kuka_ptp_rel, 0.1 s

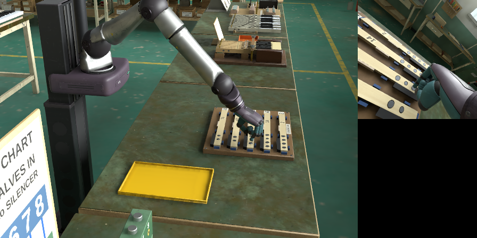R joints 27 60 14 77 17 9 -40, 690 -159 871, 0 0 -100, 100 0 0, 0, tips 21 44 80, 17 50 125, 6 43 75, -10 40 66, -22 39 59. Torso joints 738. Base. Camera 697 -1620 1621, -17 89 -42, 98 18 0

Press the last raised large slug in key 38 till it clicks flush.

PTP_REL {A1 0.56, A2 1.37, A3 0.79, A4 0.25, A5 -0.29, A6 -1.48, A7 -0.63}
